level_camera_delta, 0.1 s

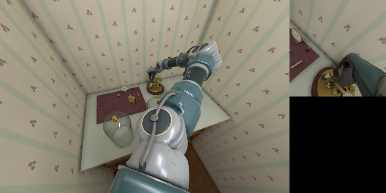R 59 557 694, -1 100 2, -47 -2 88, 10, tips 16 30 125, 16 63 125, 7 45 69, -10 42 61, -21 40 56. Base. Head -73 49. Camera 698, 0 75 66, 100 0 0

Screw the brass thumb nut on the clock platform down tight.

R499501500500500500491t501501498i499500500m500500499r500500500l500500500 B500500500
